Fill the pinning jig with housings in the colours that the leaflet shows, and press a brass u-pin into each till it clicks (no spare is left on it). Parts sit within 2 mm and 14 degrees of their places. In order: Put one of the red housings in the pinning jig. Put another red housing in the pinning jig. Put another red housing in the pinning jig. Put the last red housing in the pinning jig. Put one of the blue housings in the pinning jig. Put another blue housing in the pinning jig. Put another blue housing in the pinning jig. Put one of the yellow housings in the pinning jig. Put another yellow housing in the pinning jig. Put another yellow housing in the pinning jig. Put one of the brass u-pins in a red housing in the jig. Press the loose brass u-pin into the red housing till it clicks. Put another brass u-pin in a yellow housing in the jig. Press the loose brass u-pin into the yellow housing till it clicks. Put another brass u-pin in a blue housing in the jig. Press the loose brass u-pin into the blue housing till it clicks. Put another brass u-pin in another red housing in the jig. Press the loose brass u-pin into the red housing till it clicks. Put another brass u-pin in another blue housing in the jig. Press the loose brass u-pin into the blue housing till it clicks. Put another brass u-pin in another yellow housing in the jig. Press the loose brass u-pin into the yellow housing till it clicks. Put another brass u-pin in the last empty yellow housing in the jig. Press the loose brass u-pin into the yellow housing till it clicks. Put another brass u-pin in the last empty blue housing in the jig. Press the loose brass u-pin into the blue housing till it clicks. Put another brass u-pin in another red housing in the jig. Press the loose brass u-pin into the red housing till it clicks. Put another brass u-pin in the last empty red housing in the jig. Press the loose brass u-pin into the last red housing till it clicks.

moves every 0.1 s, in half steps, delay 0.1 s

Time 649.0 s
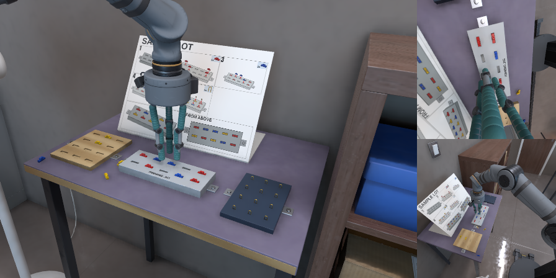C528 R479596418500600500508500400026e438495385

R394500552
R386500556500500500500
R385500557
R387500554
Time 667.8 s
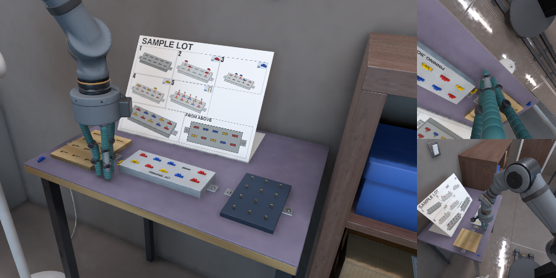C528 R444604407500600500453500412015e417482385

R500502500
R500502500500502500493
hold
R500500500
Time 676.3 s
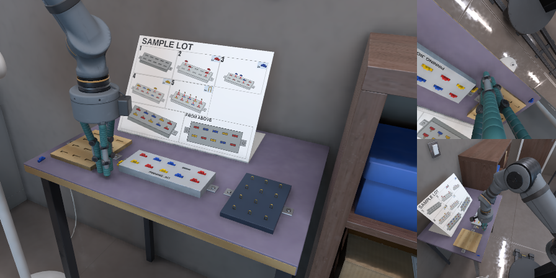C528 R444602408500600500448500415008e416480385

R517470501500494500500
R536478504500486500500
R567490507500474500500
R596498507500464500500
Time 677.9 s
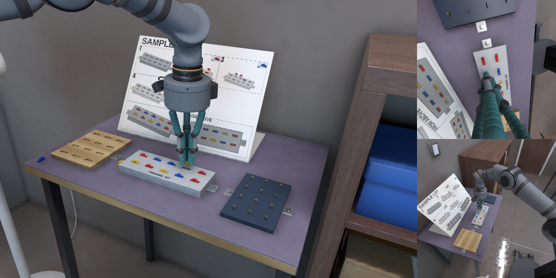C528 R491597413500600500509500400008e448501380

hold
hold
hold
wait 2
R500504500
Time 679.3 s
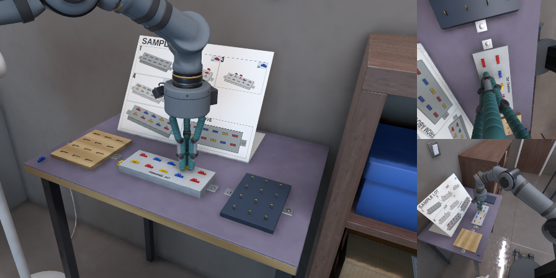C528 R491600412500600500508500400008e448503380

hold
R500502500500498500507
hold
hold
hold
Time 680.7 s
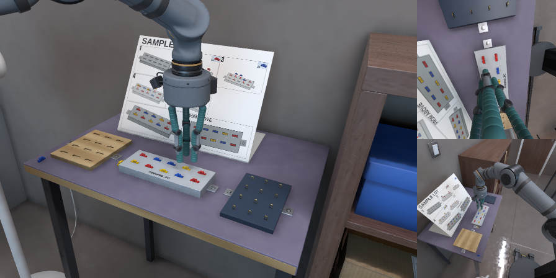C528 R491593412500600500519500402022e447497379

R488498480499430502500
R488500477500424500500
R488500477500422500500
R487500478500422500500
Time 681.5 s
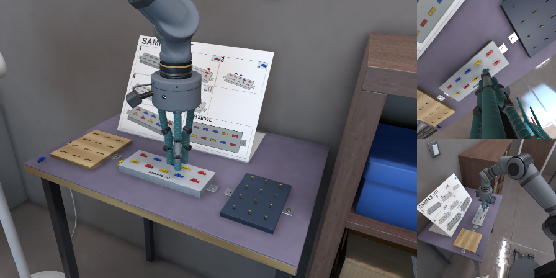C528 R486593403500600500595500469022e446487374

R488500477500422500500
R488500480499426502500
R488500483499432502500
R492500485500446500500
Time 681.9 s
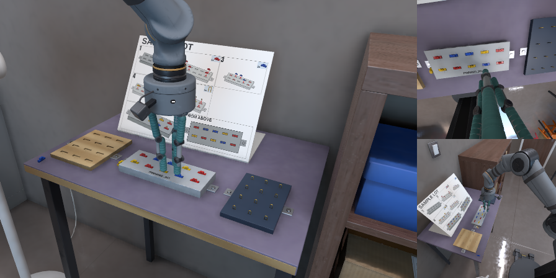C528 R484593398500600500596500527022e446483370

R493500489500460500500
R498500493500476500500
R498500496499488502500
hold
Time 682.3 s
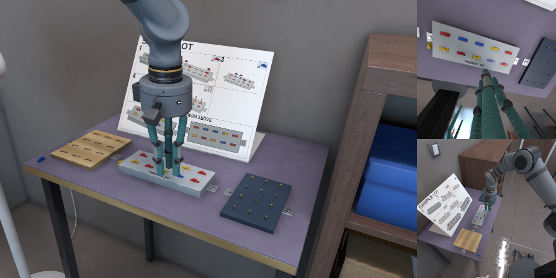C528 R482593396500600501583499556022e446481369

hold
hold
B500496500
B500485500
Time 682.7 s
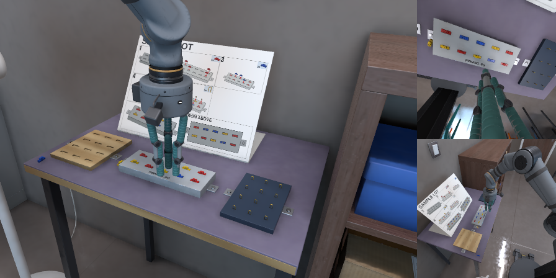C528 R482593396500600500582500557022e446481369

B501470500
B501456501
B500447501
B500444501
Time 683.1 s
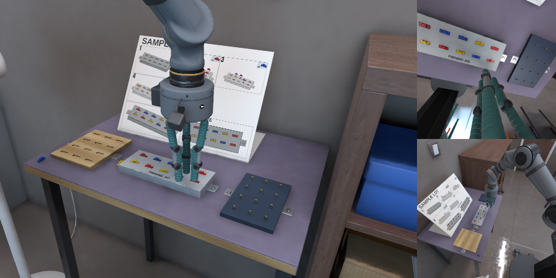C528 R495593390500600500582500557022e456481364

B500448500
B501456500
B501468500
B500483501
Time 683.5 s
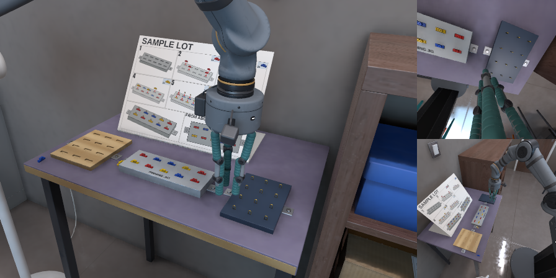C528 R515593381499600500582500557022e477481354

hold
hold
hold
hold
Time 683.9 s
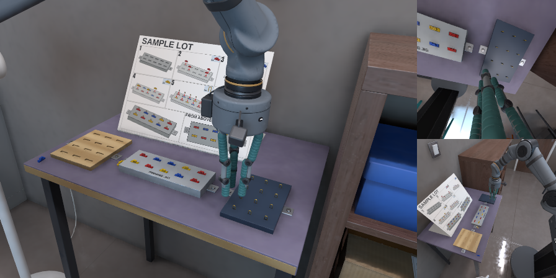C528 R516593380500600500582500558022e481481352

hold
R500500500
hold
hold
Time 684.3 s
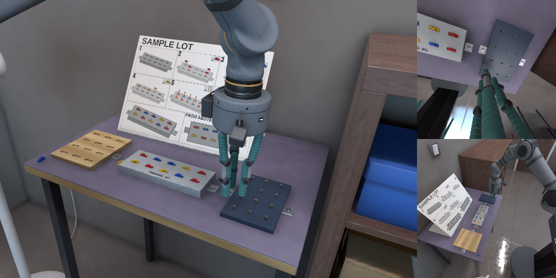C528 R517593380500600500582500558022e481481353

hold
R501500498
R501500496
R504502493
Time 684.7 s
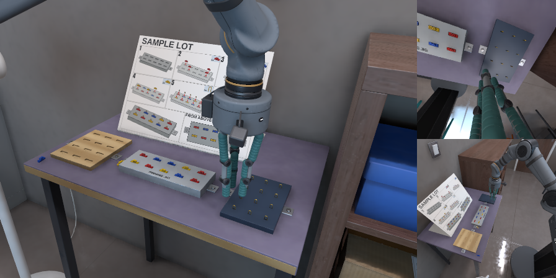C528 R517593380500600500582500558022e481481352

R505506491
R504514493
R503518497
R500518500
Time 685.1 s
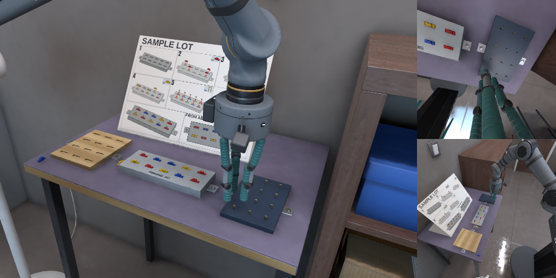C528 R518595378499600500582501558022e482482352

R500514500
R500508500
hold
R500500500
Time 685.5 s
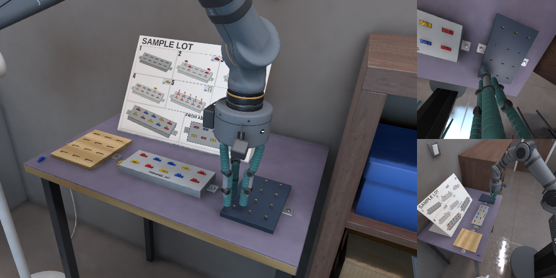C528 R518597378500600500582500558022e483483353

hold
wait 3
R503508503500500500490
R505516504
R503518503
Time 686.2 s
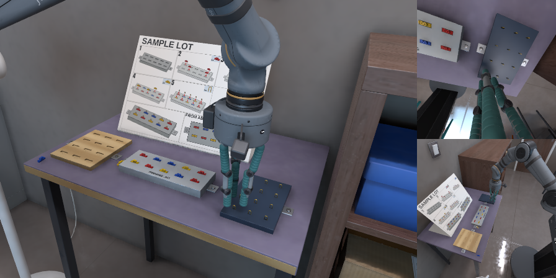C528 R518598379500600500582500558020e483485353

R502516501
R502510501501500498500
R502508501
R499506502
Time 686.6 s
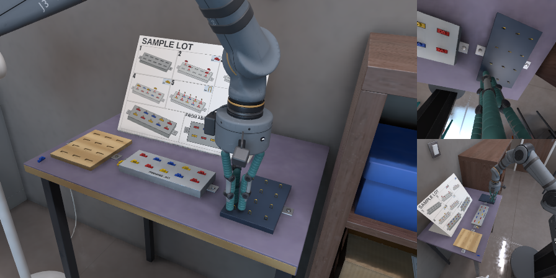C528 R518601379500600500582500558012e484486354

R499506502
R500504500
R500504500
hold
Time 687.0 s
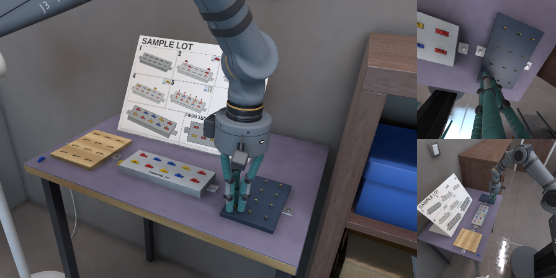C528 R518603379500600500582500558012e484487354

hold
hold
R500500500500500500488
hold
hold
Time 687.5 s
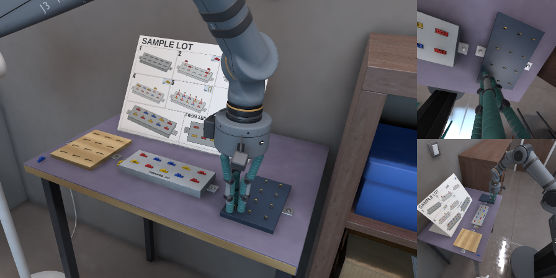C528 R518603379500600500582500558009e484487354

hold
hold
hold
hold
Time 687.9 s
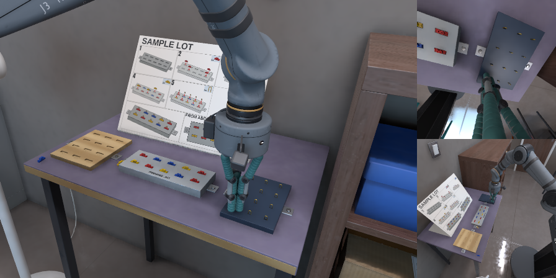C528 R518603379500600500582500558002e484487354

hold
hold
hold
R500490500
R500480500
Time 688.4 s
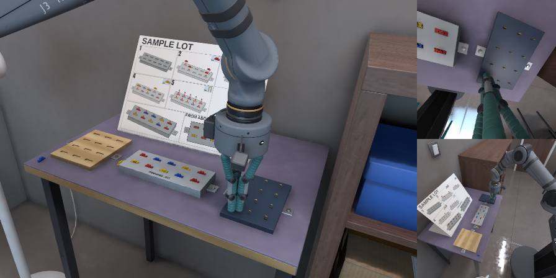C528 R518603379500600500582500558002e484487354

R500468500
R497466500
R487468510
R474476522
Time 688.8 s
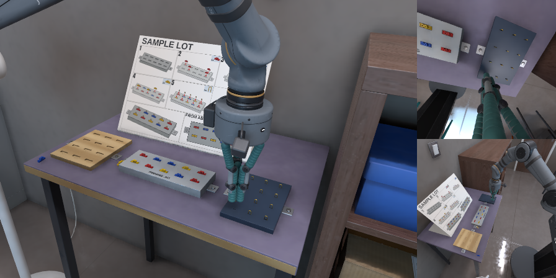C528 R518596379500600501582499557002e483483353

R451488543
R432496563
R416500576
R411500579
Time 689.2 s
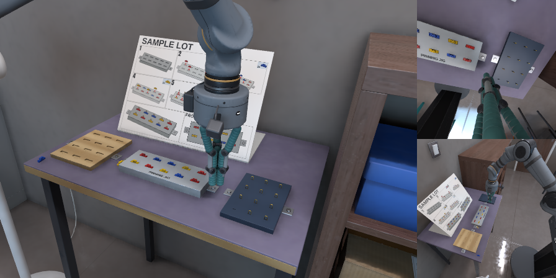C528 R506594390500600500582500557002e475480358

R408500579
R408500582
R409500581
R411500579
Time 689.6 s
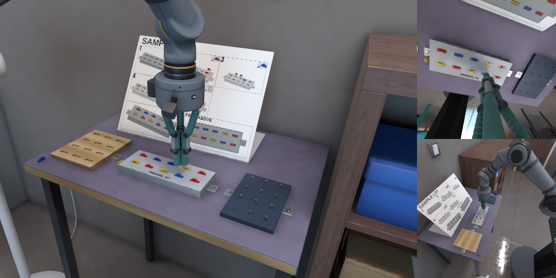C528 R486593408500600500582500557002e462480370

R417500574
R425500565
R441500552
R459500536
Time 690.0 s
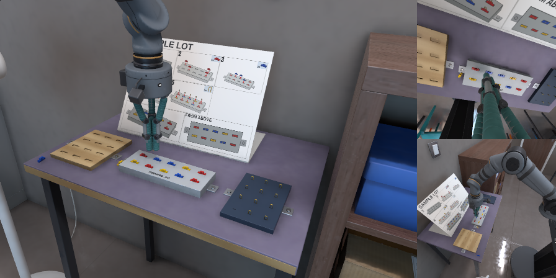C528 R467593424501600500582500557002e447483382

R478500520
R491500511
R496500505
hold
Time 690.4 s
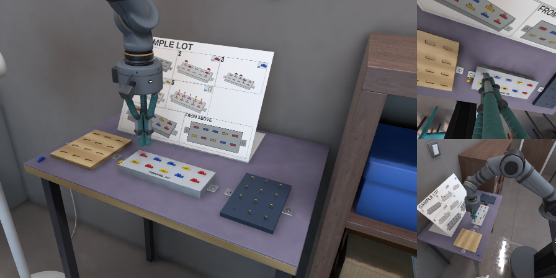C528 R464594427500600500582500557002e445484383

hold
hold
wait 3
R499506494
R498512490
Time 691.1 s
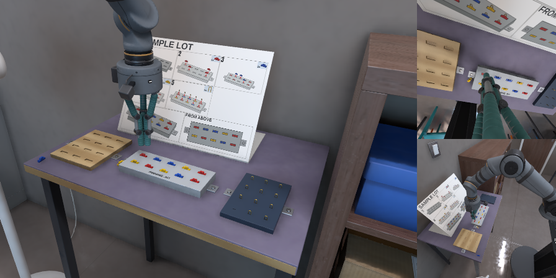C528 R464594427500600500582500558002e445484383

R496514492
R498514496
R498512499
R500508500
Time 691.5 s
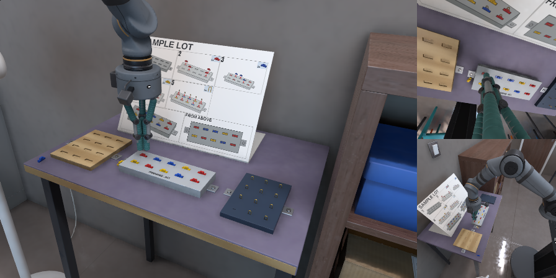C528 R463596425500600500582500558002e445484383

R500506500
R500506500
R500506500
R500504500
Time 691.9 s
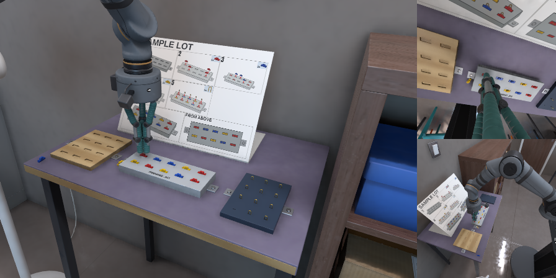C528 R463598425500600500582500558002e446486384

R500504500
R500504500
hold
hold
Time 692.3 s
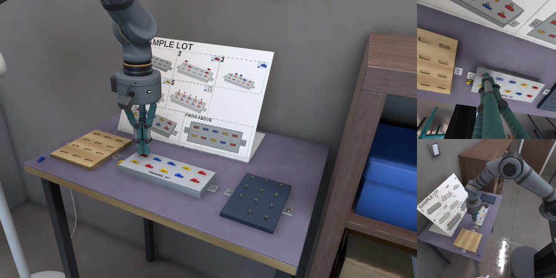C528 R463599425500600500582500558002e446486384

hold
R500504500
R500506500
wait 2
R500500500
R500494500
R500492500
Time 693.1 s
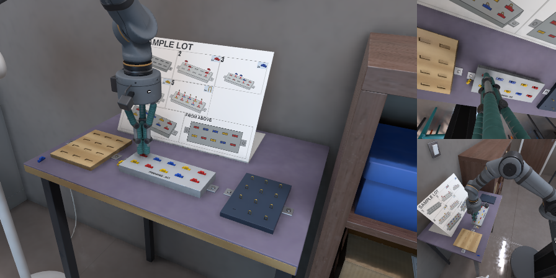C528 R463599425500600500582500558002e446486384

R500492500
R500496500
R500502500
R500504500
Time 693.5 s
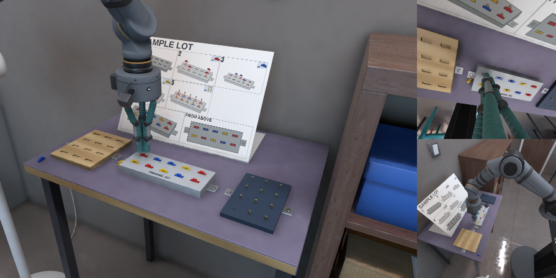C528 R463597425500600500582500558002e445485384

R500504500
R500504500
R500506500
hold
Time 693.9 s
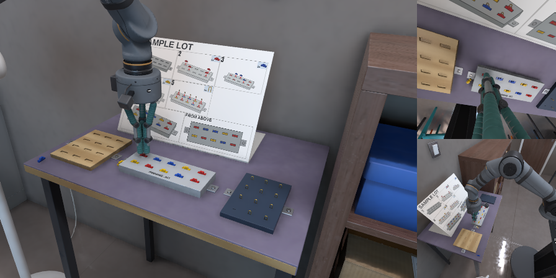C528 R463598425500600500582500558002e446485384

R500504500
hold
hold
hold
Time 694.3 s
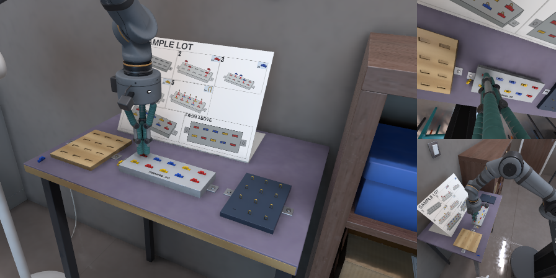C528 R463599425500600500582500558002e446486384

hold
R500504500
R500506500
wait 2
R500500500
R500494500
R500492500
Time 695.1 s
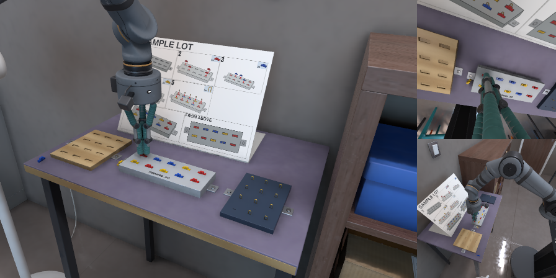C528 R463599425500600500582500557002e446486384

R500492500
hold
R500502500
R500504500
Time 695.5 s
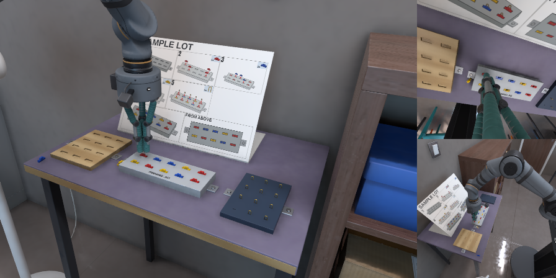C528 R463597425500600500582500558002e446485384

R500504500
R500504500
R500506500
R500506500
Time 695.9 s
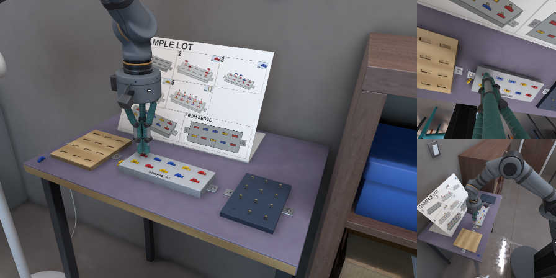C528 R463598425500600500582500558002e446485384

R500504500
hold
hold
R500504500
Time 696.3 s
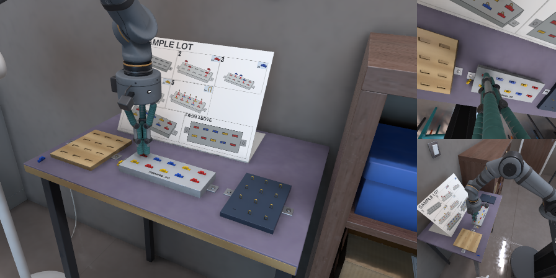C528 R463599425500600500582500558002e446486384

R500506500
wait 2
R500500500
R500494500
R500488500
R500484500
R501480506
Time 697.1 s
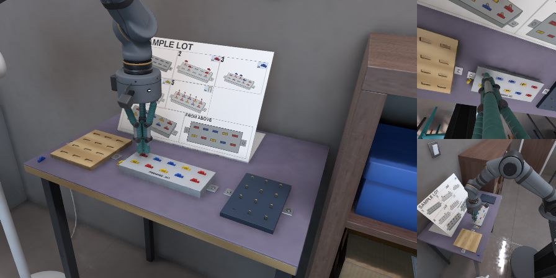C528 R463598425500600500582500558002e446485384

R504478511
R504486508
hold
R500500500
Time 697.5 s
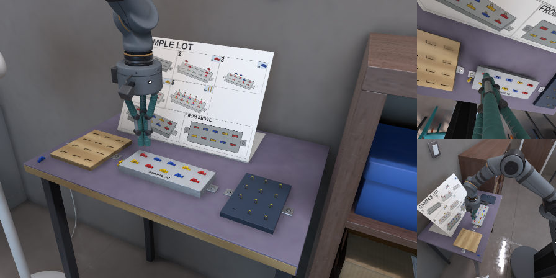C528 R464594427500600500582500558002e445484383

hold
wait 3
R498506496
R496512492
R498514493500502500500
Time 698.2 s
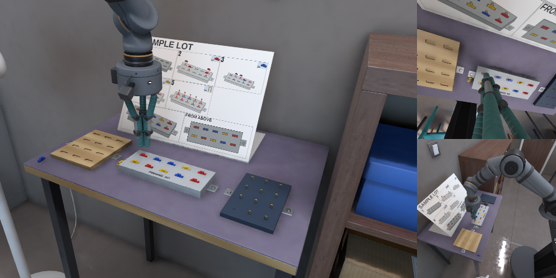C528 R463595426500600500582500558002e445484383

R498514496
R498512499
R498510499
R500506500
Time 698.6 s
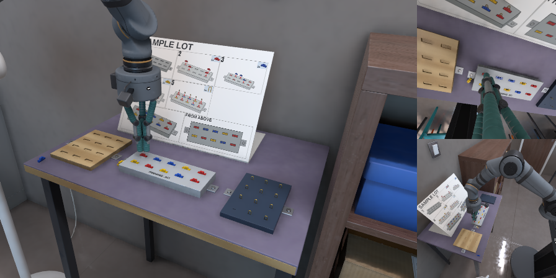C528 R463597425500600500582500557002e445485384

R500506500
hold
R500504500
R500504500
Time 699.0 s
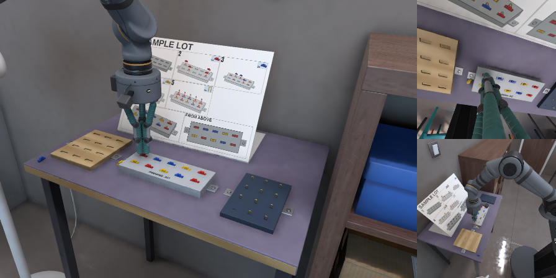C528 R463598425500600500582500557002e446486384

R500504500
R500504500
hold
hold
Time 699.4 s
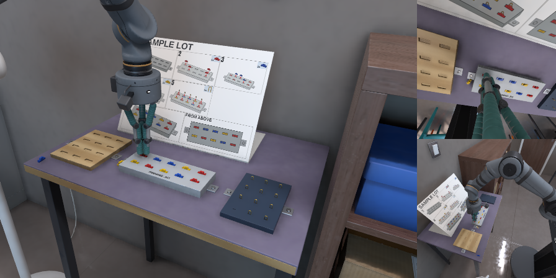C528 R463599425500600500582500557002e446486384

hold
hold
R500506500
hold
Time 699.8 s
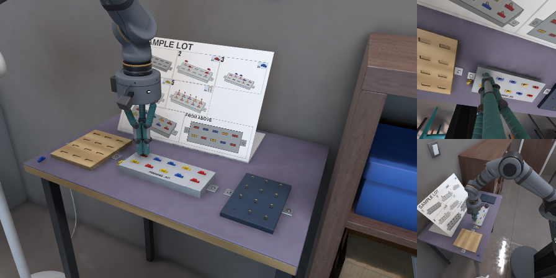C528 R463599425500600500582500557002e446486384

hold
hold
R502498501
R502494501
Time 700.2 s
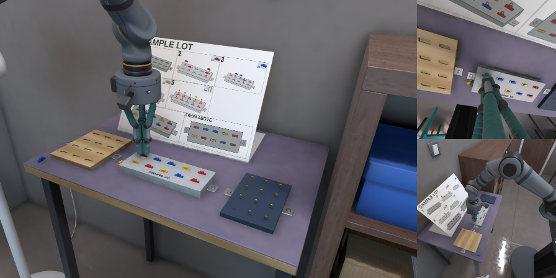C528 R463599425500600500582500557002e446486384

R500492500
R500492500
hold
R499502502
